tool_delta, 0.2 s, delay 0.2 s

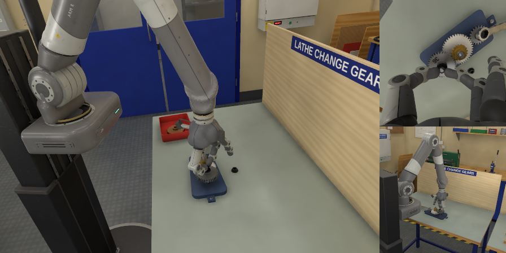R 10 538 642, 0 100 0, 57 0 82, 9, tips 0 -19 158, 30 109 169, 0 14 160, -30 106 171. Base. Camera 619, -4 51 86, 100 9 0

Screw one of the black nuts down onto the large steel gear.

R499500501500500606491t500505498i500491505m500493496r500490505 B500500500
